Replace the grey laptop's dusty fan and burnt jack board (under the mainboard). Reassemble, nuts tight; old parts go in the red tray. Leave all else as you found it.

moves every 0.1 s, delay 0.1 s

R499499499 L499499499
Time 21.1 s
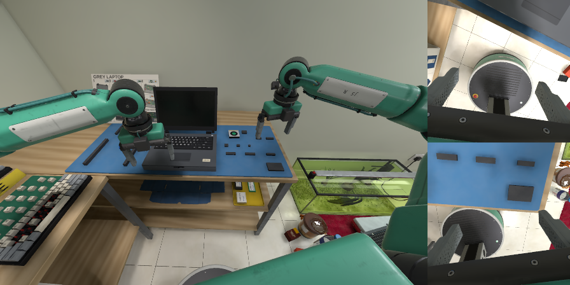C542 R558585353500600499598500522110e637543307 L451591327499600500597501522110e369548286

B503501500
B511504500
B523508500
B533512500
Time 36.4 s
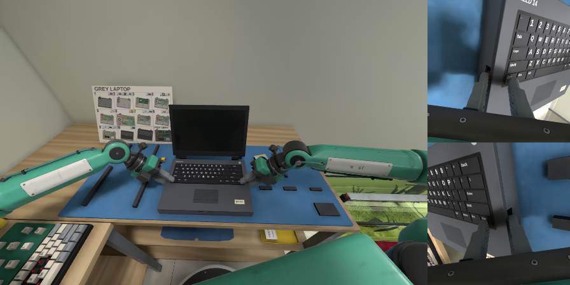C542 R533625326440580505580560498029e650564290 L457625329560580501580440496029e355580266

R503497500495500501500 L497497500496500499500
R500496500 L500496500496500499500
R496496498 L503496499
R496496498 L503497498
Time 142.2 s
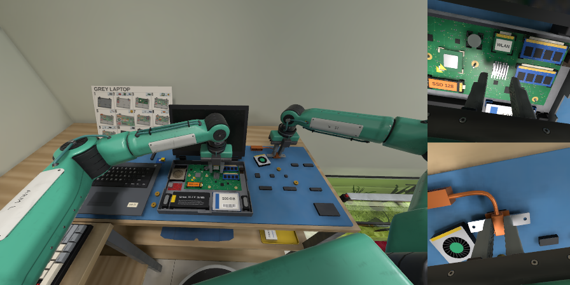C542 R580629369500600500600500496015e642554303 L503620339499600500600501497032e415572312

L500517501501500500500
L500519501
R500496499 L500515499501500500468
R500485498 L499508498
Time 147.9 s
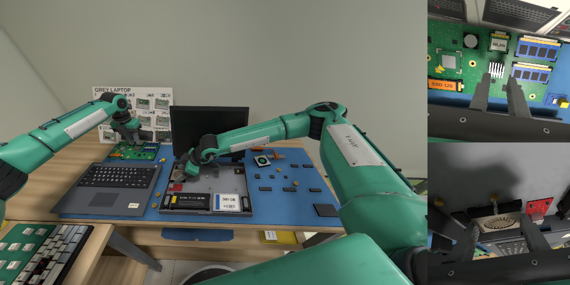C542 R463631341436577502497500400059e587561340 L403618380500600500600500492024e374568291

R502471499e503482499 L518499491500524501500
R507470498 L525499487500535500500
R518478497 L530500484501542500500
R530489497 L533502483500546500500
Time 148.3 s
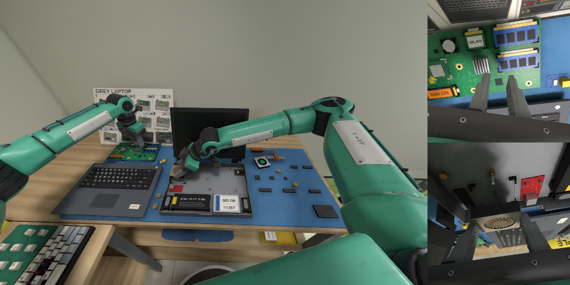C542 R465622341436577502497500400059e590556340 L411620377500600500591500458024e374569291

R541494497 L535500484500547500500
R549498496 L535500484500547500500e505501505
R553499494e549500475 L534500483500547500500e504499505
R553499494e547498471 L532501483500544500500e506501505
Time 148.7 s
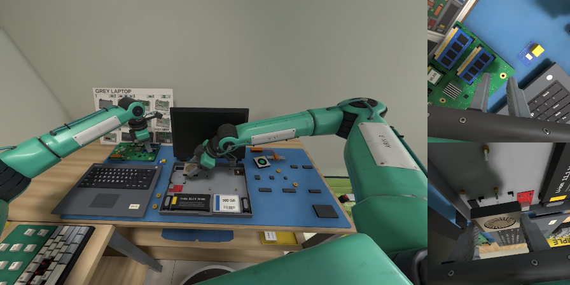C542 R481618340436576502496500400059e607555333 L425620370500600500541500409024e375569291

R552499495 L528503486500529499500e507503505
R553500495 L522507488500512499500e507506505
R553500495 L512504493500503500500e504503503
R553500495 L504501497
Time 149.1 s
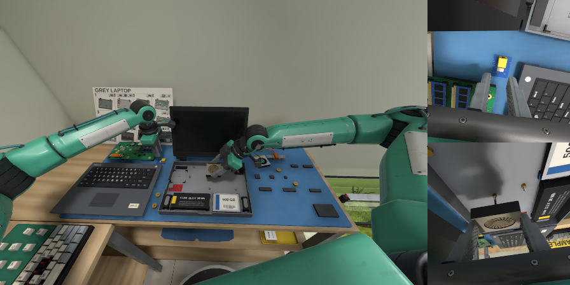C542 R504617338435576502496500400059e628554318 L437621364500600500498500400024e377569293

R552500496
R552500495
R553499495
R553499495
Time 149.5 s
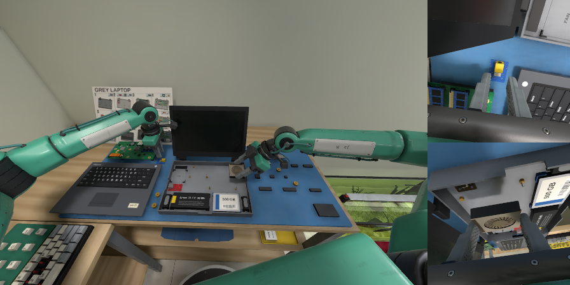C542 R527617336435576502497500400059e646558297 L438621364500600500497500400024e377569294

R552500496
R552500498
R550499507
R545499518
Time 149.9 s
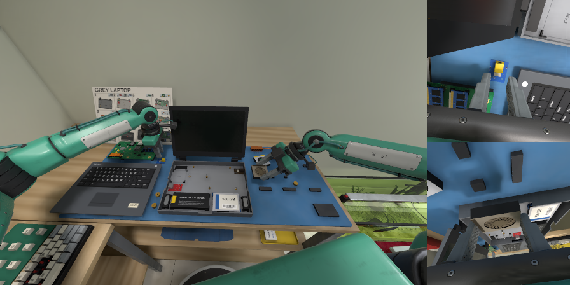C542 R551617335435576502497500400059e656560274 L438621364500600500497500400024e377569294

R531500533
R517500545
R507499552
R502498553e484493542 Le501501501
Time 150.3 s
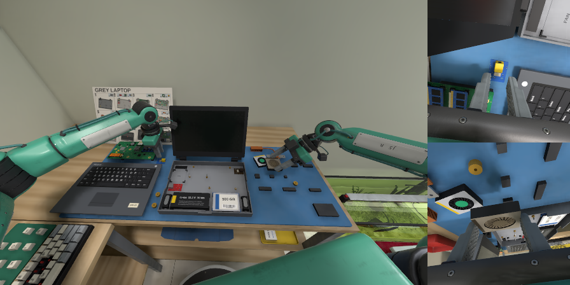C542 R565617348435576501497499400059e656560274 L438621364500600500498500400024e377569294

R500498552e481492543
R500497552e479494542
R500499552e477498541
R500499553e474499541
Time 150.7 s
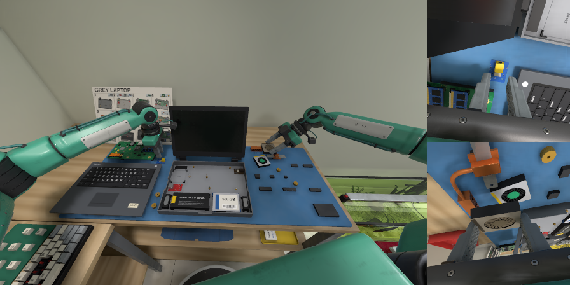C542 R567617371435576501497499400059e649558292 L438621364500600500497500400024e377569294

R496499552e471497540
R490499551
R480498547
R470499542
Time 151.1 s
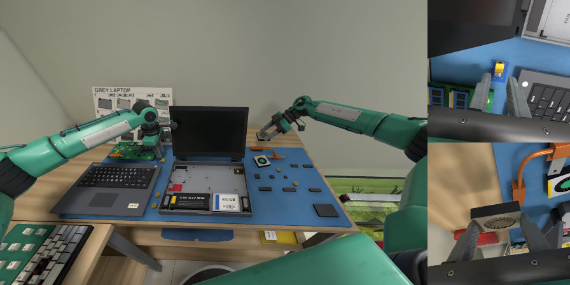C542 R565617394435576501497499400059e636557309 L438621364500600500497500400024e377569293

R464499536
R462499531
R466502524
R470504518501501500500
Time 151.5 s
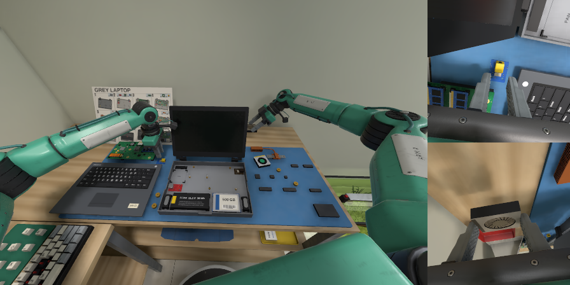C542 R552617411436577501497499400059e620559324 L438621364500600500497500400024e377569293

R471503510e475502516
R468502504e478500513
R460500501e476500513
R451500500
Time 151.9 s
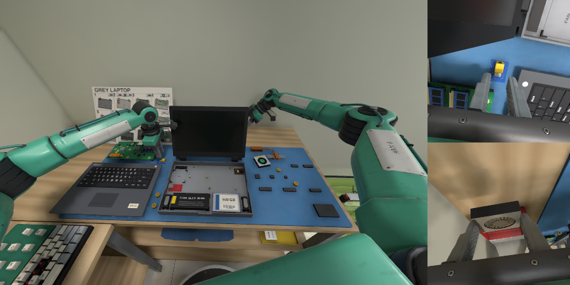C542 R539619417436576502496500400059e610559331 L438621364500600500497500400024e377569293

R446500500
R446501500
R447500500
R449500500
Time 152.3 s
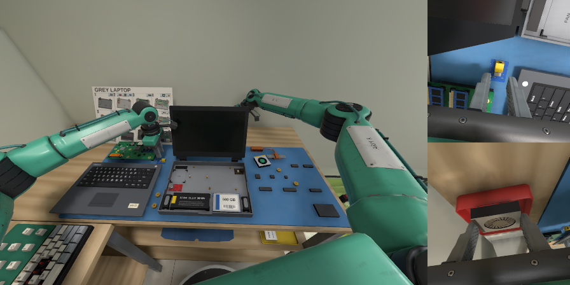C542 R517620418436577502497500400059e597560337 L438621364500600500497500400024e377569293

R457500500
R468500499e472500508
R483499499
hold
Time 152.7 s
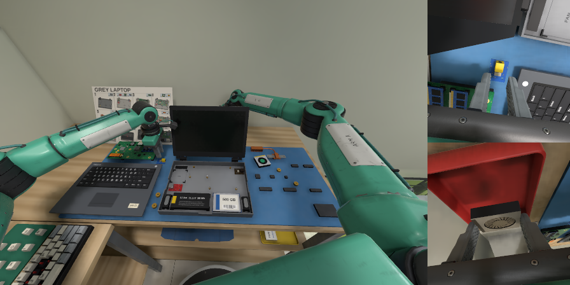C542 R498620418436577502496500400059e584560341 L438621363500600500497500400024e377569293

hold
hold
hold
hold
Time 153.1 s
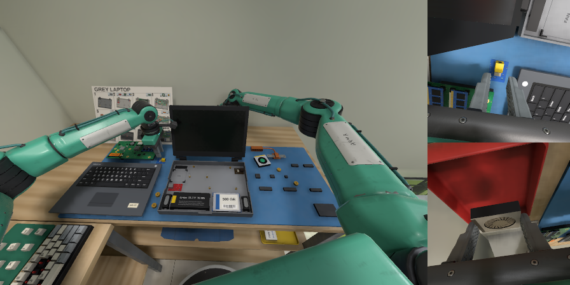C542 R497620419436577502496500400059e583559341 L438620363500600500497500400024e377569293

R500499498
hold
R500498498
hold
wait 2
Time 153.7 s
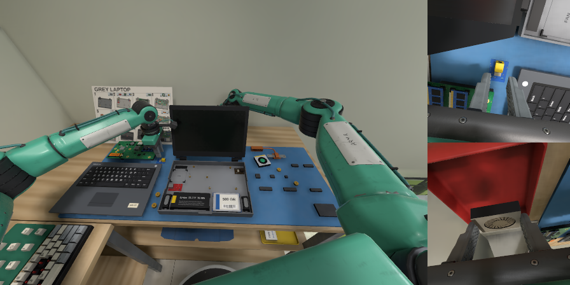C542 R496620418436577502496500400059e583559341 L438620363500600500497500400024e377569293

R501508499
R502518498
R501521498
R501519498
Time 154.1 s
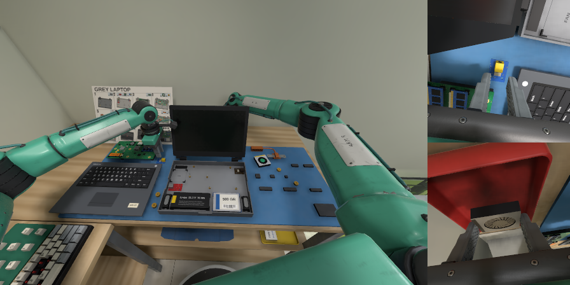C542 R497625418436577502496500400059e583561341 L438620364500600500497500400024e377569293

R500514499
R500510499501500500511
R500505499
hold
